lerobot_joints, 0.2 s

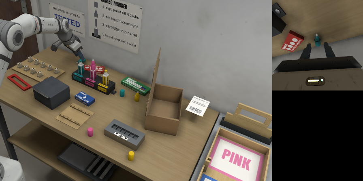R joints 1 42 72 -18 44 40, 792 -60 48, 38 -22 -90, 50 86 0, 42. Torso joints 303. Base. Camera -329 -614 819, 77 15 -63, 26 -96 9
{"j1.pos": 0.9, "j2.pos": 41.7, "j3.pos": 72.4, "j4.pos": -17.9, "j5.pos": 44.2, "j6.pos": 39.7, "grip.pos": 39, "t1.pos": 302.9, "forward.pos": 0.0, "left.pos": 0.0, "turn_left.pos": 0.0}

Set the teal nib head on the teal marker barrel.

{"j1.pos": 1.1, "j2.pos": 42.8, "j3.pos": 72.1, "j4.pos": -18.0, "j5.pos": 43.5, "j6.pos": 39.9, "grip.pos": 39, "t1.pos": 302.9, "forward.pos": 0.0, "left.pos": 0.0, "turn_left.pos": 0.0}
